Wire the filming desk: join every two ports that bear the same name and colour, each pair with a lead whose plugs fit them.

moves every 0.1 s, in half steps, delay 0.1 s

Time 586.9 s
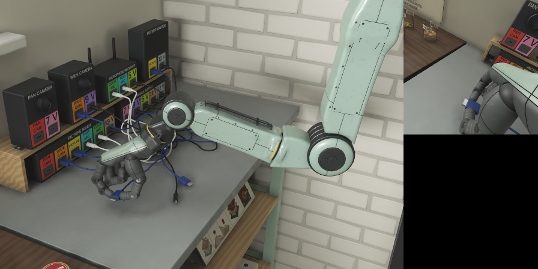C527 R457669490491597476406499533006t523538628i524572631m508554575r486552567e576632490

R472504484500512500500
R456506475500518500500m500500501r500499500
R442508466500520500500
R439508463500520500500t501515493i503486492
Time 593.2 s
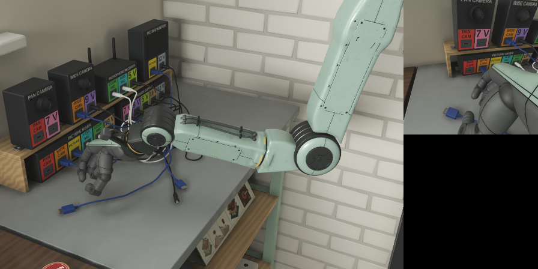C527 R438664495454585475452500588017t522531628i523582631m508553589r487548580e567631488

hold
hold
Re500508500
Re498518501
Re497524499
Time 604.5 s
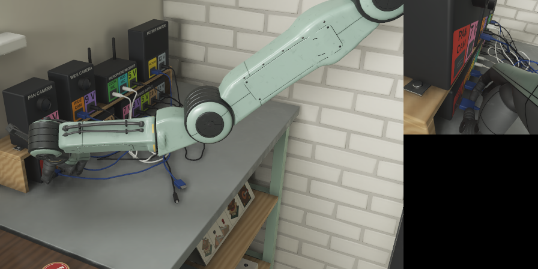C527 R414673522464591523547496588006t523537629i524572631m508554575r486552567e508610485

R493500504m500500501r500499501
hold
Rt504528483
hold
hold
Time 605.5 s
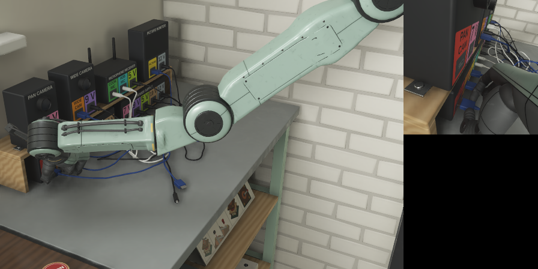C527 R414673522464591523547496588006t523538629i524572631m508554576r486551568e508610485

R487500506
R482500510
R478500511
R480500511
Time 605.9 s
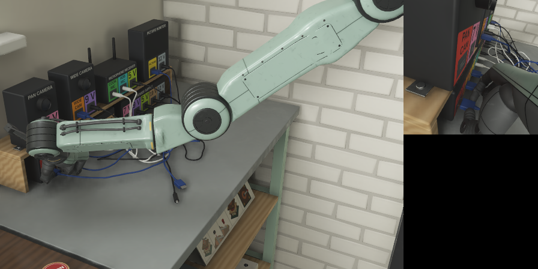C527 R413673522464591523547496588006t522538629i524572631m508554576r486551568e507608485

R484500509
hold
hold
hold
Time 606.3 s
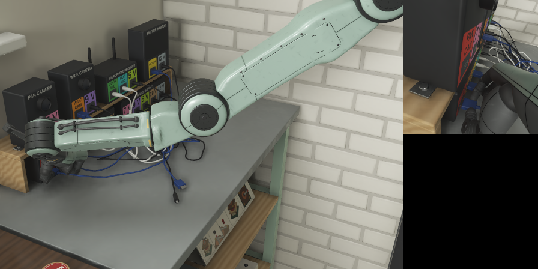C527 R413673523465591523547496588005t521539628i524572631m508554576r486551568e505606485

R491500505t503517492i504482490
R495502504500500500500t501503499i501496499
R497502503t500499500i499500500
Ri499501500
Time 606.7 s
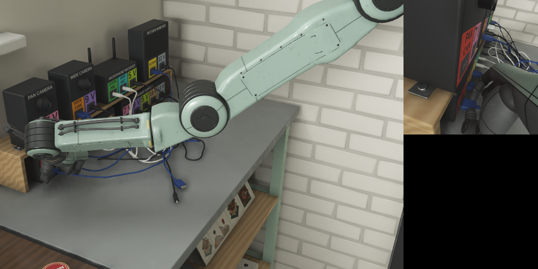C527 R413673523464590524548496588006t520538628i525572632m508554576r486551568e506607485

Rt500499500i499501500
R499502503t501499500i500501500
R509502497499500504500t500495500i499504500
R521502493499500511500t501494501i499507499m500499506r500498505
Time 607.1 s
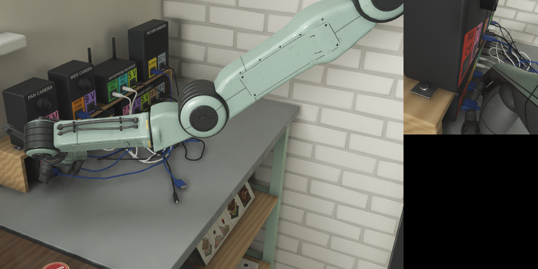C527 R412673523464590524548496588009t520536628i524574632m508554576r486551568e506607485

R527504491499502511500t501495500i499507498m500498509r500499506
R523504492501502510500t501500500i499507499m500498509r500499506
R511502494t501503500i500501500m500500507r500499507
Ri500498500m500500505
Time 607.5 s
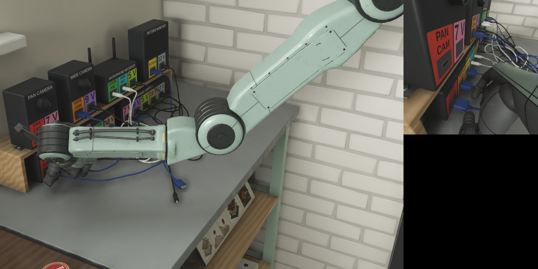C527 R417673521457587524549500587016t521532628i523581630m508552585r486550574e514617484

Rr500499505
Ri500498500
Rm500500501
R502504499t500503500i500496500
R501508497i501495500
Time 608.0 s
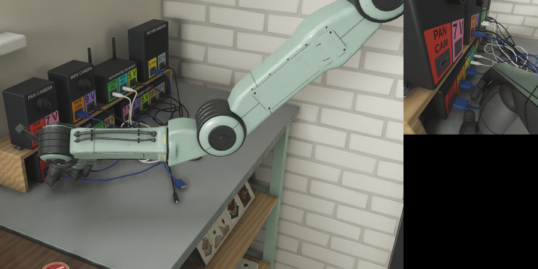C527 R417673521457587524549499587012t522534629i523579630m508552589r486549580e515617484

R499508498t501504500
Ri500495500
Rt500502500i500495500
Rt500502500
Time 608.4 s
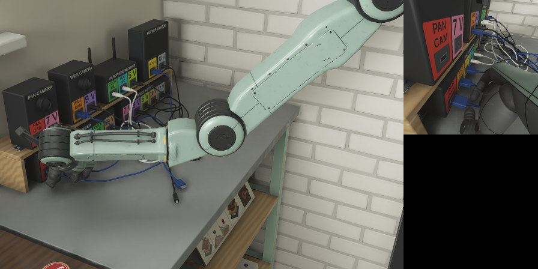C527 R417675520457587524549499587006t522538629i524574630m508552589r486549580e515617484

Rt500502500i501495500
Rt500503500i501495500
R500498500t500504500
R498496501t500500499i500499500
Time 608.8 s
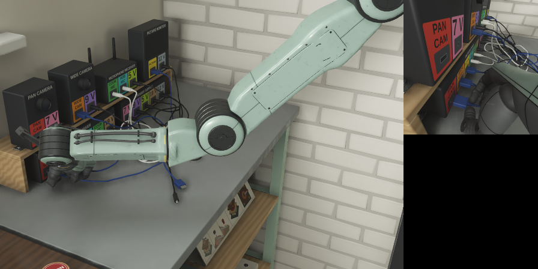C527 R417675520457587524549499587001t522540629i525568631m508552589r486549580e515617484

R498494501t501512494i502489494m500500498r500500498
R497494503t503522487i504480486m500500496r500500496
R495496504t504529482i506474481
R493498504t505530481m500500496r500500496
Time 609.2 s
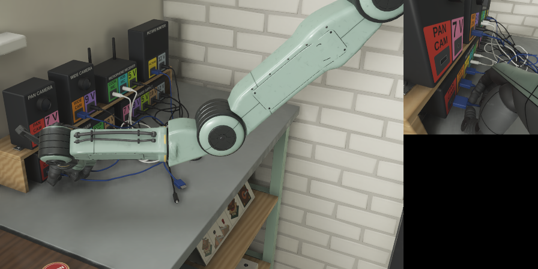C527 R417674520457587524548499587000t522541629i525566630m508552587r486549578e515617484

R489498506500502500500i506475482m500500496r500500497
R487498506500504500500m500500496r500500497
R482498508501504502500i506474481m500500496r500501497
R478498511501504502500
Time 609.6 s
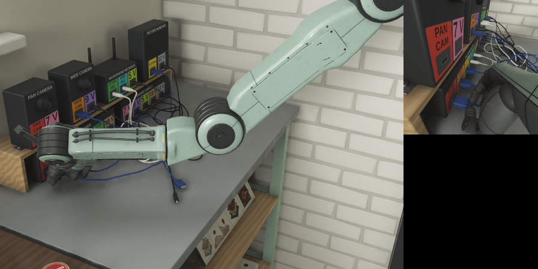C527 R417674520458587524549500587000t522542629i525566630m508552582r486549574e514616484

R477496512500504500500i506473481m500500496r500501497
R475496513500504500500
R475496513t505530481m500501497r500501497
hold
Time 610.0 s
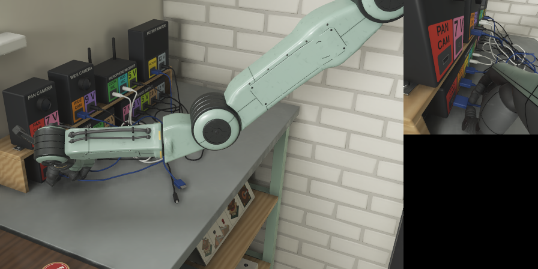C527 R416674520459587526552499586000t521542629i525567631m508552578r486550570e511613483

hold
Rt506530480i507472480m500501499r500501499
hold
R477492512499502503500
R482488508497504503500
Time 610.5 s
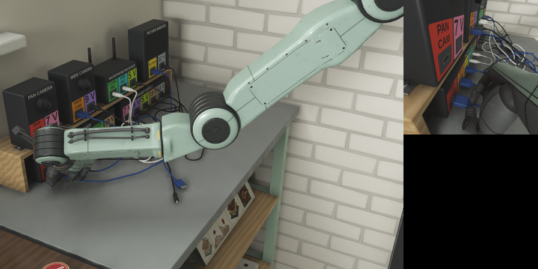C527 R416674520459587526552500585000t521543629i525567631m508554576r486551568e511613483

R487484506497504503500
R485488507
R484492509500502500500
R481492513
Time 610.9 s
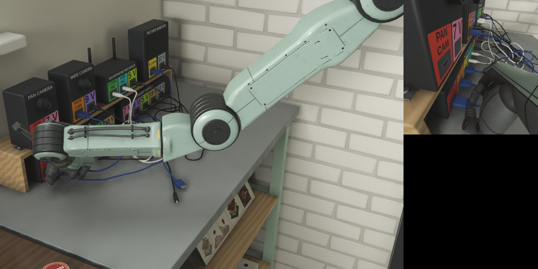C527 R416673520458587525554502584000t521542630i525566631m508554576r486552568e511614484

R477492514
R475494513i506474481
R472494511
R472492510i506474482
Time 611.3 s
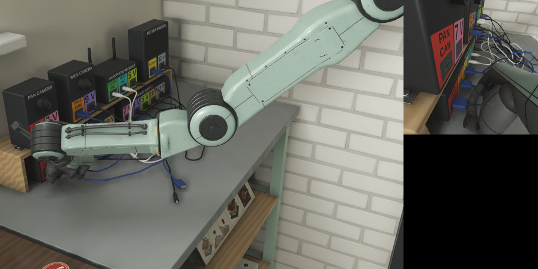C527 R416673521459588525555502584000t521547628i525564629m508554576r486552568e510612484

R472492510
hold
hold
R484494508499494503500
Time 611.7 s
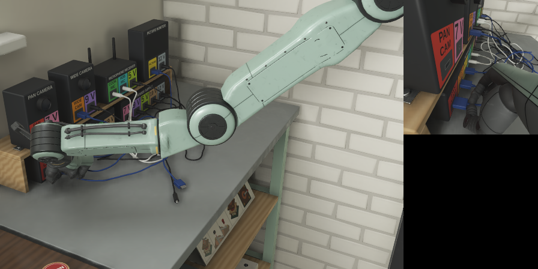C527 R416673521459588526555501584000t521547628i525564629m508554576r486552568e509611484

R493496504499492503500
R499498503500494500500
R503498501500496500500
R503498501
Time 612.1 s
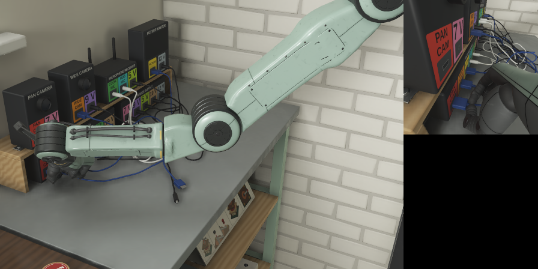C527 R416673521457587524552502585000t521546628i525563630m508554576r486552568e513615484

R501498502499498498500
Rt506528481i506474480
hold
Rt506527482i506475481
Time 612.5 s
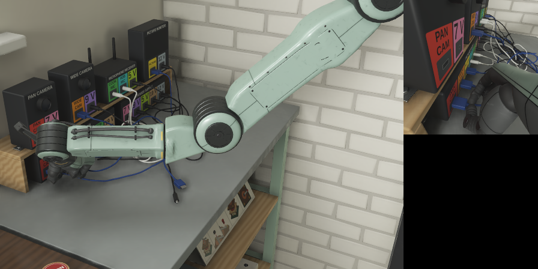C527 R416674521457587523551502586000t521546628i525563630m508554576r486552568e513616484

Rt504519488i504484487m500499503r500499502
R498498501t502502496i500502496m500499507r500499506
R497498503t501489502i498515500m499499511r500497511
Rt502486501i498517501m499499509
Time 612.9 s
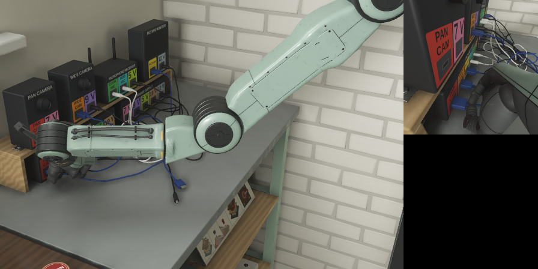C527 R416673521457587523551502586000t521546628i525564630m508553579r486551570e513616484

R504500501t502486501i498516502m500500506r500499506
R509500495t502489501i499506501
R520498489i499500500m500500502r500500501
R534494482500500500500t499501500i500498500
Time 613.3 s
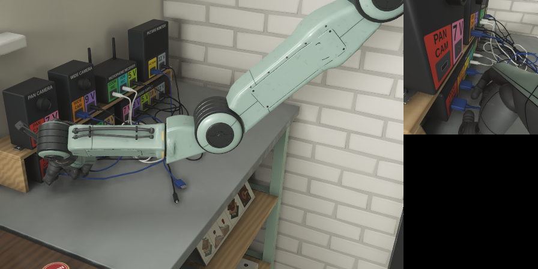C527 R417673521457587523551502586016t523531629i523581630m508552588r486549579e514617484

R543478477t499504500
R546464478
R537460484
R525464487
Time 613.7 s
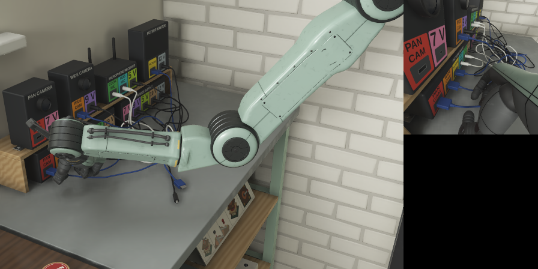C527 R425668517457587523551502586014t522533629i523579630m508552589r486549580e523624483

R515478493
hold
R500500500
hold
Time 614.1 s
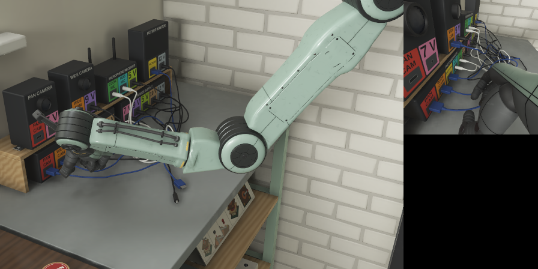C527 R429663515457587523551502586013t522533629i523579630m508552589r486549580e526626482

hold
hold
Re502490499
R500502500e503480501
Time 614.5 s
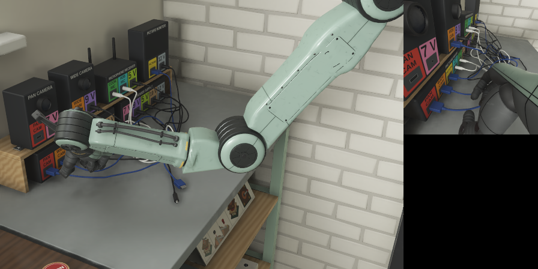C527 R429663515457587523551502586013t522533629i523579630m508552589r486549580e526626482

Re503474501
Re503472501
Re503466501
Re503462501
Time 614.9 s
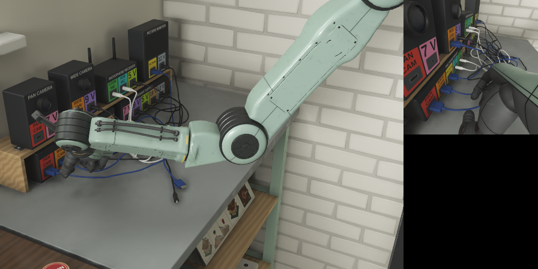C527 R429663515457587523551502586013t522533629i523579630m508552589r486549580e526621482

Re503462501
Re500462500
R500500500e500464500
Re498466501
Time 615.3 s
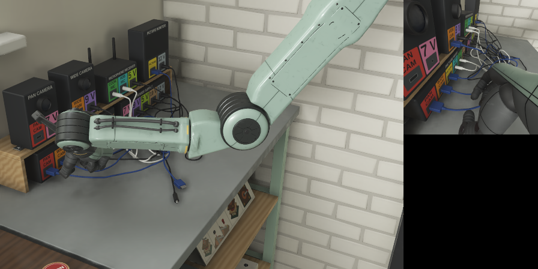C527 R429664515457587523551502586013t522533629i523579630m508552589r486549580e526612482

R500498500e498472501
Re500478500
hold
hold
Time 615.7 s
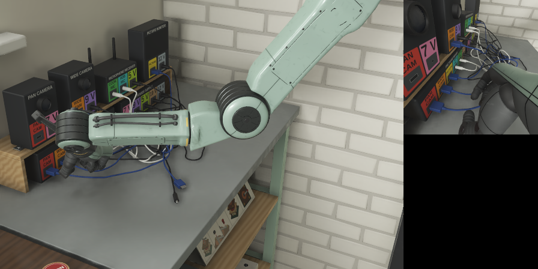C527 R429663515457587523551502586013t522533629i523579630m508552589r486549580e526606482

hold
hold
R516482497500496500500t500499500i500499500
R530468494500490500500t500501500i500499500
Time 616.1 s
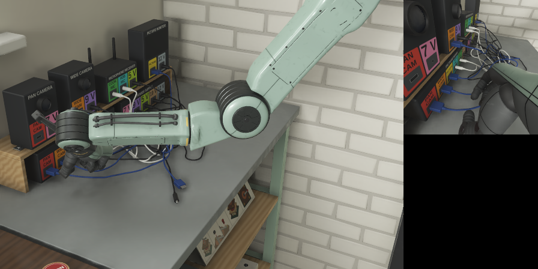C527 R429663515457587523550502586013t522533629i523579630m508552589r486549580e526606482

R539470496501478502500t501503498i501495498m500500499r500500499
R538478500501468502500t500500499i500499500m500500501r500500501
R539484502500462500500t500501499i500498499m500501500r501500500
R540486501502456499500t500499501i500501501r500500501
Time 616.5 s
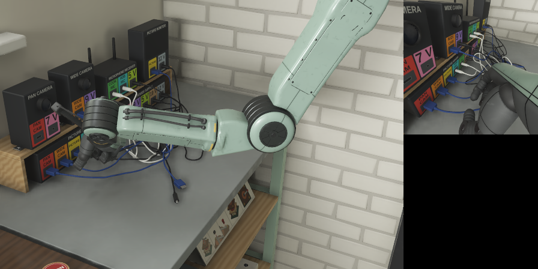C527 R437657513453587514533502594010t522535628i524577630m508552589r486548580e540615484

R545486502503450501500t500502500i500498500r500500499
R549488503501446502500t500507498i501493498m500500497r500500497
R552490506499442503500t500501500i500500501m500500501r500499500
R552494506501440504500i500502501r500500501
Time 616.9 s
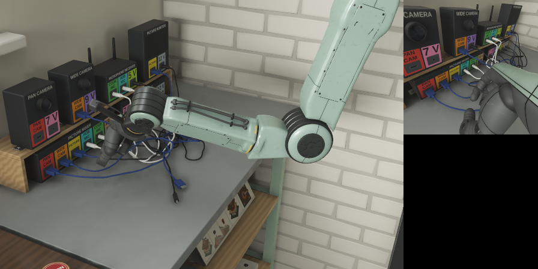C527 R447654513451587496495502600006t522538627i524573629m508553588r487549578e562623488

R548496505501444504500m500500502
R544498504501448502500
R539500504501450502500
R537500504499454503500
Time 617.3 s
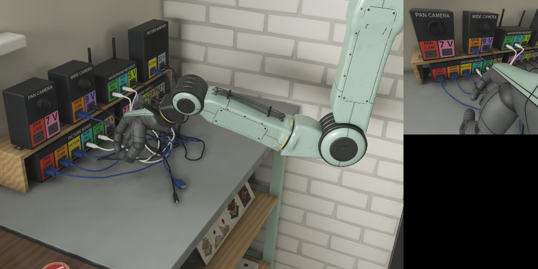C527 R457653513456586476454501589010t522536629i524577631m508553590r487548580e581626490

R537502504498456501500
R537504504500456500500
R535504503501454502500
R537506503498454501500
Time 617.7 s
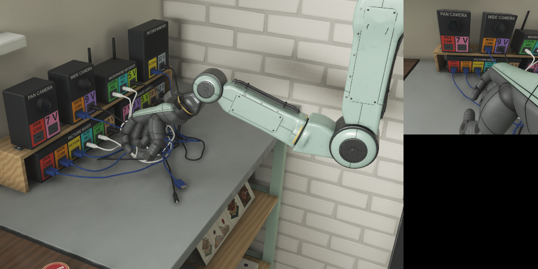C527 R466654514466586462427501568010t522536629i524577631m508553590r487548580e589626488

R537508503498452501500
R539508504500448500500
R541510503500446500500
R543516503498440501500
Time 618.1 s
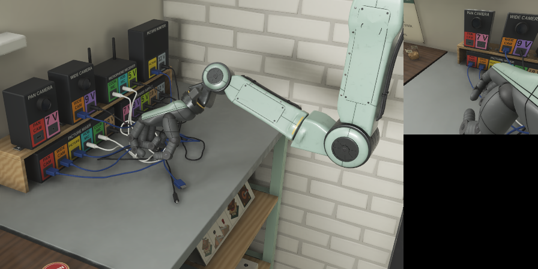C527 R475655514481586452407500536010t522536629i524577631m508553589r487548580e587626488

R547520501498434501500
R545524502497436499500
R540530501499446498500
R531534498499464498500
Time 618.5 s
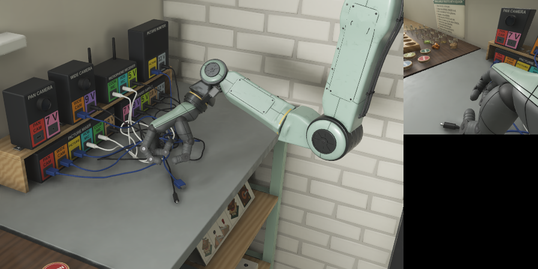C527 R486660514504585447400499491010t522536629i524577631m508553589r487548580e579625495

R519534494
R509524495
hold
R500502500
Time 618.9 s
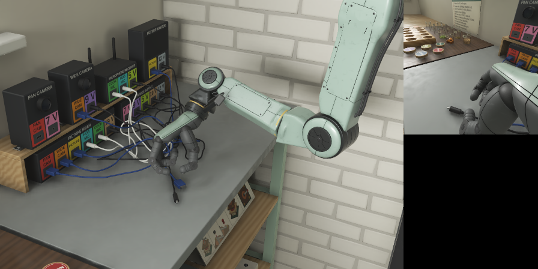C527 R490666513510585448402500480010t522536629i524577631m508553589r487548580e578625497

hold
hold
R502504493
R503512484500502500500
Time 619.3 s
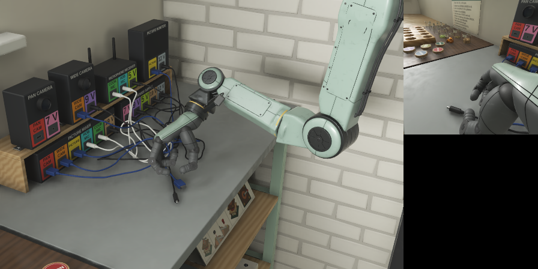C527 R490666513510585448402500480010t522536629i524577631m508553589r487548580e578625497

R506524473500504500500
R508532466500504500500
R507536470
R504538482
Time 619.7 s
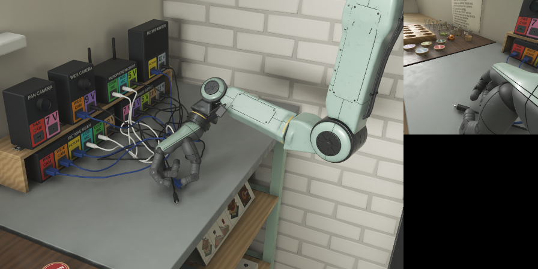C527 R491672507509585448402500482010t522536629i524577631m508553589r487548580e581626493

R502532493
R501522497
R500512500
hold
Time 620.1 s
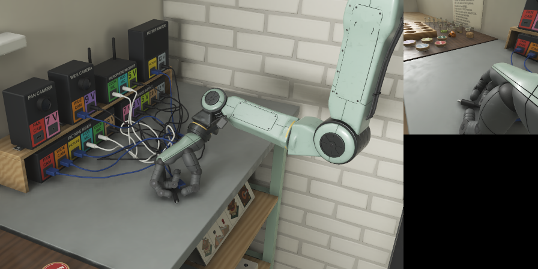C527 R492677505509585448402500482010t522536629i524577631m508553589r487549578e583626492

hold
R503508501503506503500r500500503
R504506501508510504500
R506504498505508503500
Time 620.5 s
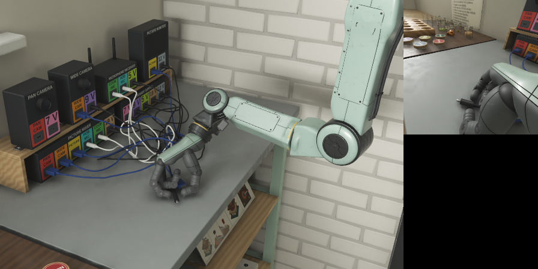C527 R491678506506587451401498485010t522536628i524577631m508553589r487549578e584626491

Rr500499503
hold
hold
Rt500503500i500496500r499500500
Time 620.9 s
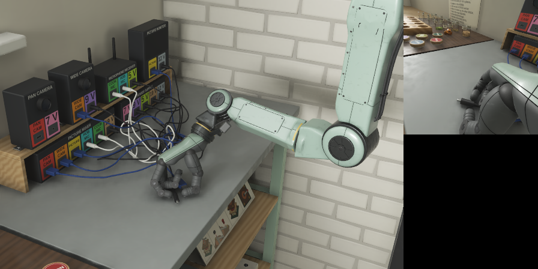C527 R492678506504588453401498487010t522536628i524577631m508553589r487548580e587626489

Rt500504500i500495500
Rt500504500i500495500
Ri501495500
Ri501495500r501500501
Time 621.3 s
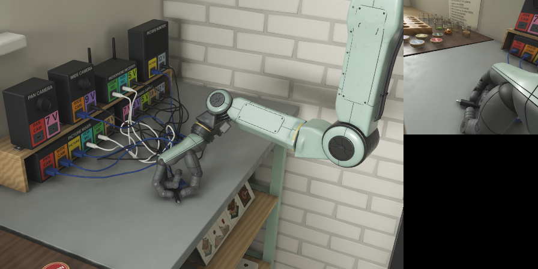C527 R492678506504588453401498487004t523539628i524572631m508553589r486548579e587626489

Rt500501500i501495500
Rt499503500i500495500
Rt500504500i500500499
Rt500501500i500498499
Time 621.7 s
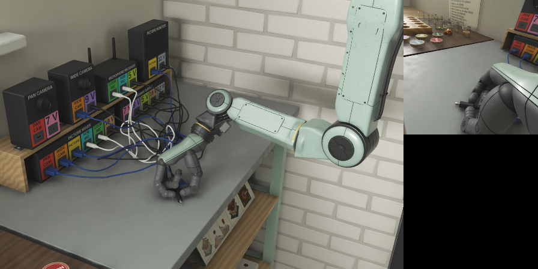C527 R492678506504588453401498487000t523541629i525567631m508553589r487548579e587626489

Rt500502498i501496497m500500497r500500498
Rt500502498m500500496r500500497
Rt500504498i501495498r500500497
R502500499m500500496r500500496
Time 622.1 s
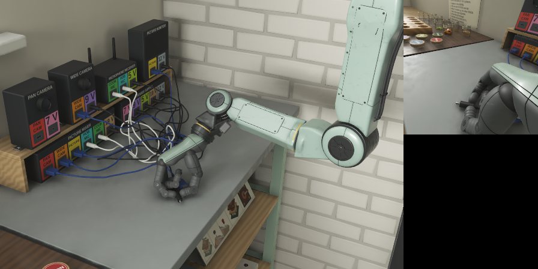C527 R492678506504588453401498487000t523541628i525567630m508553586r487549577e587626489

R502492499m500500496
R500484500t500503499r500500497
R498478501t500502499i500498499m500500496r500500497
R500482500r499501498
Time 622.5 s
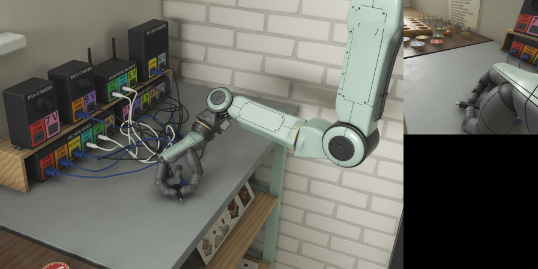C527 R492676506504588452401498487000t522541628i525567630m508553582r487549573e587626488

R500490500m500500499
Rm500500501
hold
hold
R486500496500506500500t501504498i501496498
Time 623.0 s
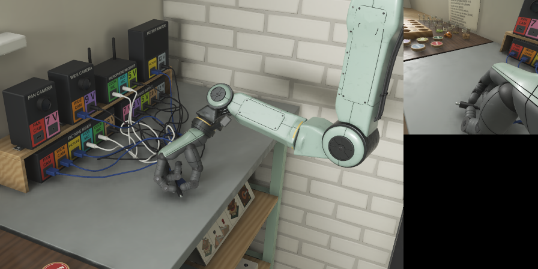C527 R492674506504588452401498487000t522541628i525567631m508553581r486550572e587626489

R470500491500512500500t501505498m500501498r500501498
R455498485500518500500i501495498m500500497
R445498480500526500500t501506498m500500497r500501497
R437496477500534500500t501507497i501494497m500500497r500501498
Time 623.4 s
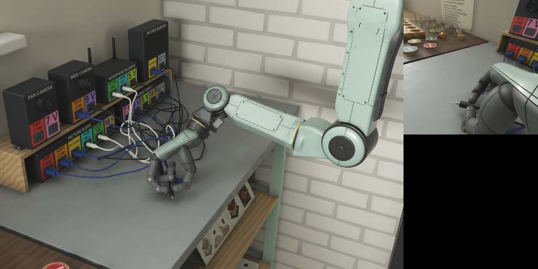C527 R486674504501588452400498495000t523541628i525567630m508553579r486550570e586626489

R432496472501538497500t501508497i501493497m500501498r500501498
R431494470502538499500t501509496i502492496m500501498
R429492469501538502500t501510495i502491495
R427492470500538500500t501511495i502490495
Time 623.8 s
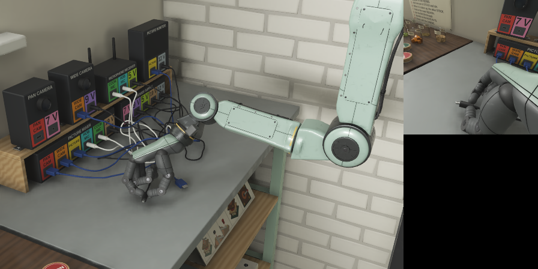C527 R471673498490588454402500522000t523542628i525566631m508554576r486551568e586626489

R425490470500536500500
R422486473501534502500t501512494i501489494
R423484477501532502500
R437480487503536503500
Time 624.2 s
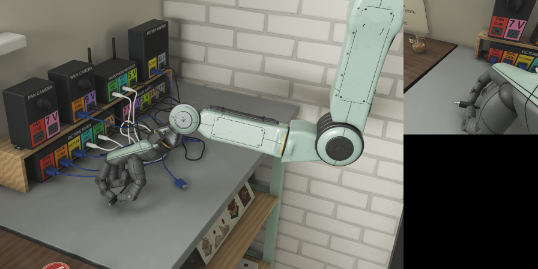C527 R453671492478588458412501547000t523542629i526566631m508554576r486552568e579626490

R455476498504540505500
R469474508504542505500
R477474514506544504500
R480474517506544504500
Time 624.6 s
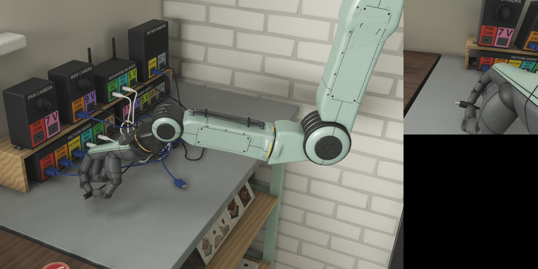C527 R442666492465588468429498570000t523542629i525566631m508554576r486552568e572625489

R481476519505544503500
R484476522506544500500
R485474526507544502500
R488476527507544502500
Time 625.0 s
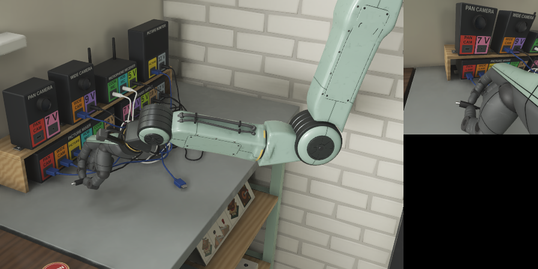C527 R437661496455588485456493589000t523542629i525566631m508554576r486552568e565624487

R488476527506544500500
R487478530506544498500
R487478530506544498500
R487478532508544497500
